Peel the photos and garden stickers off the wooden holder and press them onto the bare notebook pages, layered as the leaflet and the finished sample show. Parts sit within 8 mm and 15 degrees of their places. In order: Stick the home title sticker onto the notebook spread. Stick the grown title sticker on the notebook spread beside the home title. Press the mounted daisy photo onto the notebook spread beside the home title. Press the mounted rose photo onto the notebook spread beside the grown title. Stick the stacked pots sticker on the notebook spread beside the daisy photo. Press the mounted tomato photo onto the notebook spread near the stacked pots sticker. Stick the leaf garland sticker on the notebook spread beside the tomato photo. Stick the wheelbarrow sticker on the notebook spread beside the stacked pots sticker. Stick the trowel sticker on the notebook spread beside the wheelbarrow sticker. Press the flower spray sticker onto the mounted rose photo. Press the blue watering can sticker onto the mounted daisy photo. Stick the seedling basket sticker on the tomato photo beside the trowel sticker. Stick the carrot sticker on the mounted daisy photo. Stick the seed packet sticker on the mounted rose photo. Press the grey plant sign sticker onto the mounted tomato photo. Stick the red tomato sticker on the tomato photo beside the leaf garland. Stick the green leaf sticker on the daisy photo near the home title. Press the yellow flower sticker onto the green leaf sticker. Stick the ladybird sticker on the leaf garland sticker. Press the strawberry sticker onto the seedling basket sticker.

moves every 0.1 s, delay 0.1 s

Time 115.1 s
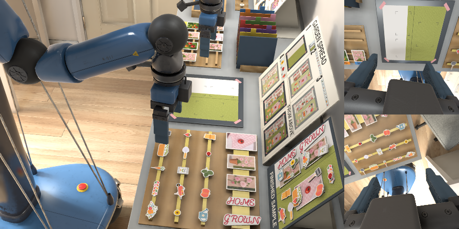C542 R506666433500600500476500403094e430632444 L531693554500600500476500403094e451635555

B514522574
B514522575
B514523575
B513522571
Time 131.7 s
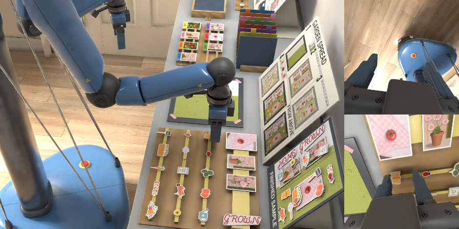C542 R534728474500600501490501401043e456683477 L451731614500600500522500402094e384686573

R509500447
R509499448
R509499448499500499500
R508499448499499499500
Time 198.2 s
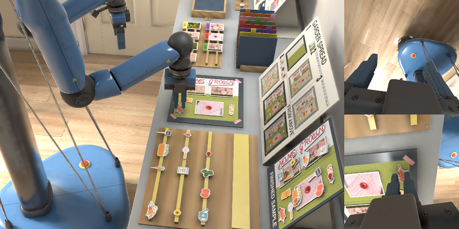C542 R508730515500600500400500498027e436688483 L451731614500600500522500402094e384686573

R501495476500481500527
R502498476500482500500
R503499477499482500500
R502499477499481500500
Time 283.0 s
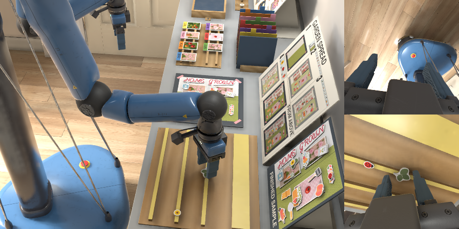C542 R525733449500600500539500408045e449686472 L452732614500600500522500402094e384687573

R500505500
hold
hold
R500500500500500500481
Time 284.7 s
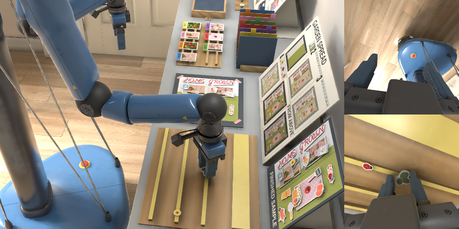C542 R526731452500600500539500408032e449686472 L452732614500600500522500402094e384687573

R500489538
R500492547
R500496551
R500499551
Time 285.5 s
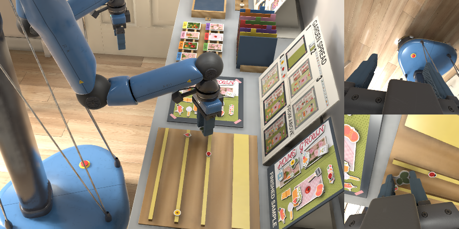C542 R526728491500600499539499408032e449686482 L452732614500600500522500402094e384687573

R501500551
R501500551
R500500551
R501500551
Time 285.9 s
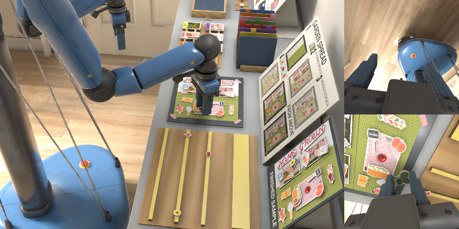C542 R527728516500600499539499408032e453684489 L452732614500600500522500402094e384687573

R501501551
R500501550
R500503547
R500506541
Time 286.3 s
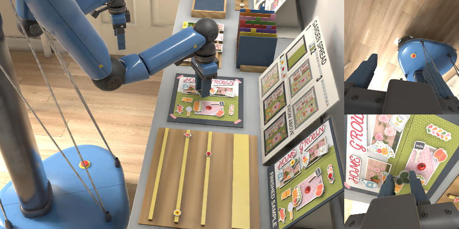C542 R527729536500600499539499408032e459680499 L452732614500600500522500402094e384687573

R501510531
R500512521
R500508510
hold
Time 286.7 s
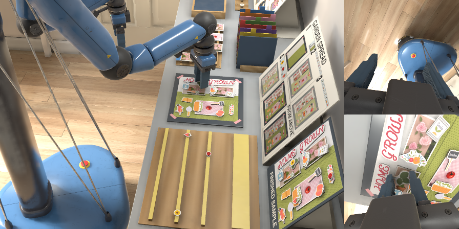C542 R527733548500600499539499408032e461678503 L452732614500600500522500402094e384687573

hold
hold
R500504499500501500500
R500508499
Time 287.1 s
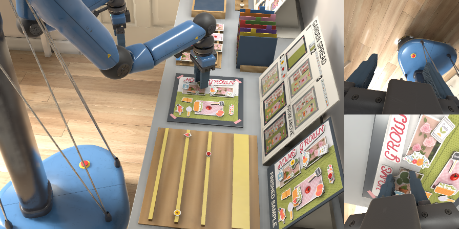C542 R527733548500600500539500408032e461678503 L451732614500600500522500402094e384687573

R499507500
R499504500500500500510
R500502500500500500505
hold
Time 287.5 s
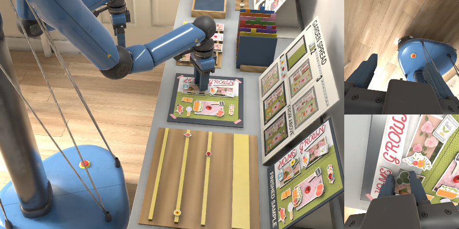C542 R527736548500600500538500407032e461678503 L452732614500600500522500402094e384687573

hold
R500500500
R500497500
R500494500
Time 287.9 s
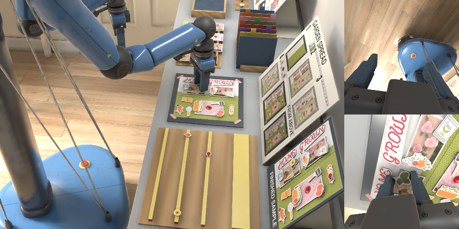C542 R527736548500600500538500407037e461678503 L451732614500600500522500402094e384687573

R500494500
hold
hold
R500500500500500500476
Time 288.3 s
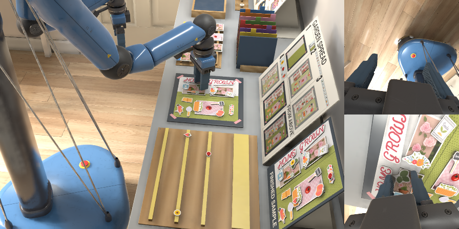C542 R527734548500600500538500407037e461678503 L452732614500600500522500402094e384687573

hold
hold
hold
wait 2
R500500500
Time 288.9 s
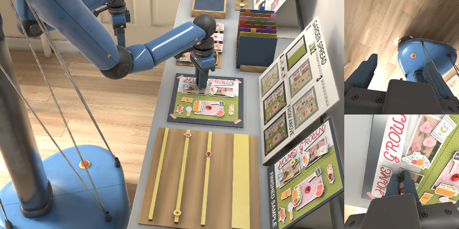C542 R527734548500600500538500407013e461678503 L452732614500600500522500402094e384687573

R500503500
R500506500
R500505500
hold
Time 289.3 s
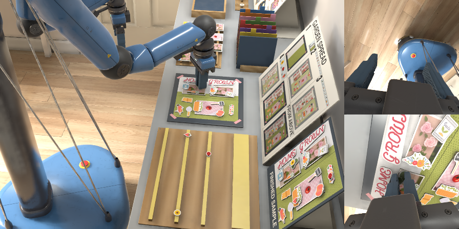C542 R527735548500600500538500407013e461678503 L451732614500600500522500402094e384687573

hold
hold
R500496500
R499490498500500500517
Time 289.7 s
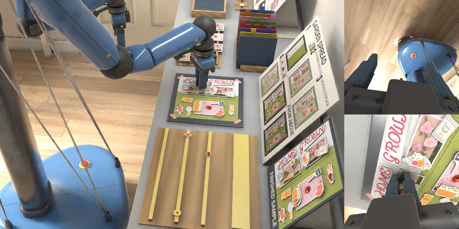C542 R527734548500600500538500407013e461678503 L451732614500600500522500402094e384687573

R498485488500502500500
R496485475500505500500
R493489462500505500500
R492493452500505500500
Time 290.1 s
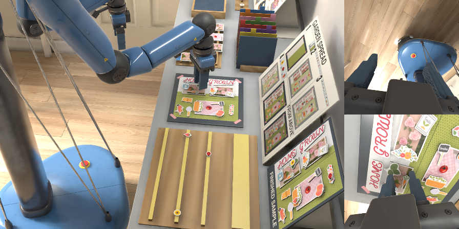C542 R525729538500600500533500406030e457681498 L452732614500600500522500402094e384687573

R492496448500505500500
R491498448500505500500
R491499448499505501500
R491500449499506501500
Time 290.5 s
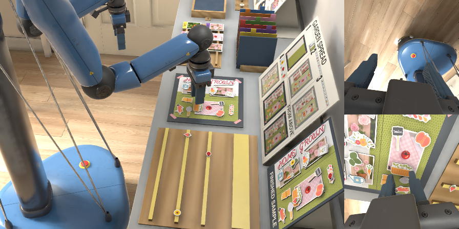C542 R521728515500600500525500403030e448686487 L452732614500600500522500402094e384687573

R491500449500506500500
R491500448499505500500
R492500448499505500500
R492501448499505500500
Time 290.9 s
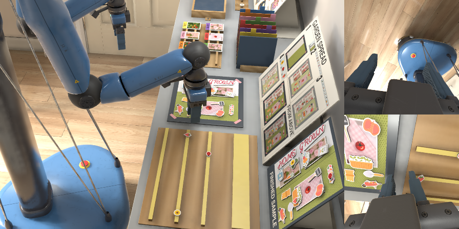C542 R517728490500600500516500401030e441688481 L451732614500600500522500402094e384687573

R492500449499505500500
R491500448499505500500
R491500448499505500500
R491500448500505500500
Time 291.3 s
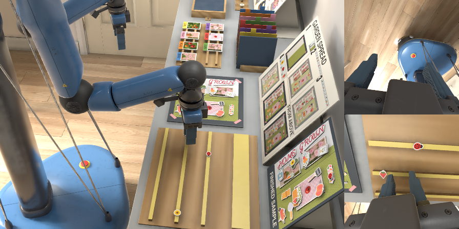C542 R513728470500600500510500400030e436688478 L452732614500600500522500402094e384687573

R492500448500505500500
R492500448499506500500
R492500448499506500500
R492499448499505500500
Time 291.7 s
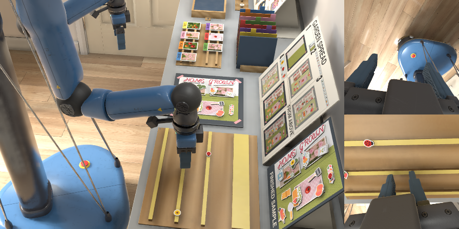C542 R509728448500600501501501400030e436688475 L451732614500600500522500402094e384687573

R492500448499505501500
R492500449499505501500
R493501452499505500500
R494502457499505500500
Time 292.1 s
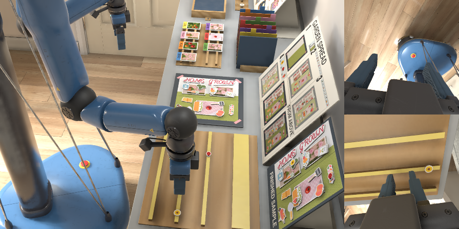C542 R505728426500600501493501400030e441687469 L452732614500600500522500402094e384687573

R495504468499505500500
R497504479499505500500
R499503489
R500501496499501500500
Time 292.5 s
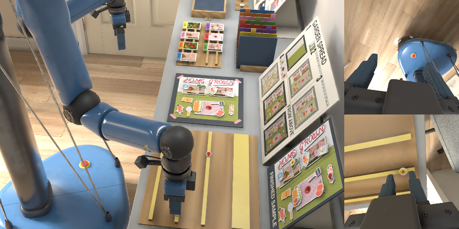C542 R503730415500600500487500401030e443686465 L451732614500600500522500402094e384687573

hold
hold
R502506500
R502513500
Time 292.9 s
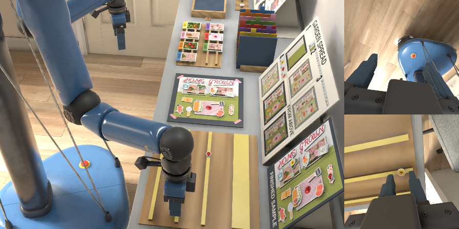C542 R504731415500600500487500401030e443686465 L451732614500600500522500402094e384687573

R501512500
R500508500
R500504500
R500502500
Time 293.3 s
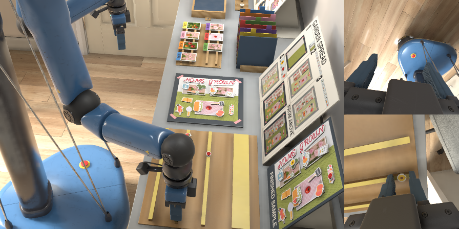C542 R504735415500600500487500401030e442686465 L452732614500600500522500402094e384687573

hold
hold
R500500500500500500481
hold
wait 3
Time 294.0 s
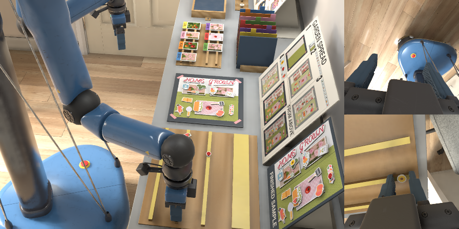C542 R504735415500600500487500401026e442686465 L452732614500600500522500402094e384687573

hold
hold
hold
R500494500500500500492
R500489502
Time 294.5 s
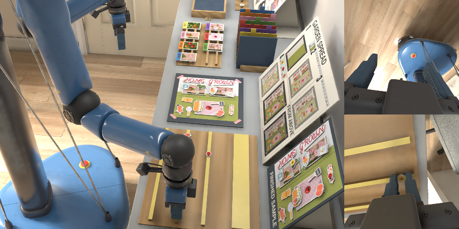C542 R504735415500600500487500401017e442686465 L452732614500600500522500402094e384687573

R502487512
R504487525
R506489538
R508492548
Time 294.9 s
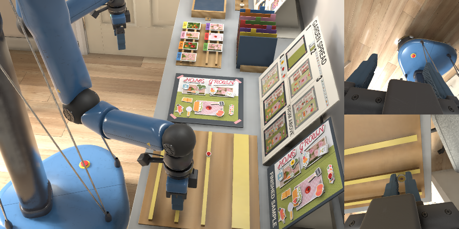C542 R505729423500600499487499401017e441687469 L451732614500600500522500402094e384687573

R509496551
R508499551
R508500551
R509500551
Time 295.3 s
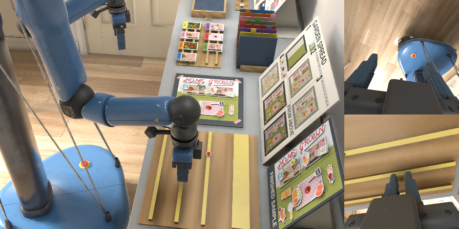C542 R509728445500600499487499401017e437688475 L452732614500600500522500402094e384687573

R509500551
R508500552
R508500552
R509500551
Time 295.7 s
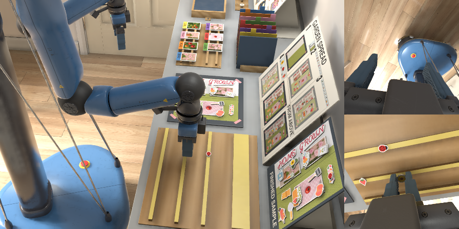C542 R513728468500600499487499401017e437688478 L452732614500600500522500402094e384687573

R509500551
R509501552
R509501552
R509500551
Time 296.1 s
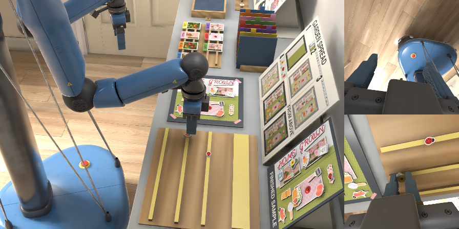C542 R517728491500600499487499401017e441688481 L451732614500600500522500402094e384687573

R509500551
R510500552
R510499552
R509499551
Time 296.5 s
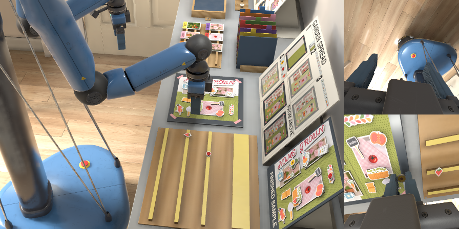C542 R522728513500600499487499401017e449685488 L451732614500600500522500402094e384687573

R509500551
R509501551
R508503547
R507505541
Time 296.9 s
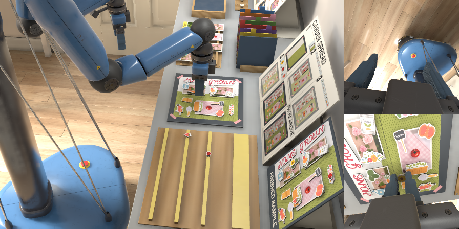C542 R525728535500600499487499401017e458681498 L452732614500600500522500402094e384687573

R506508531
R504510521
R502506510
R501501503
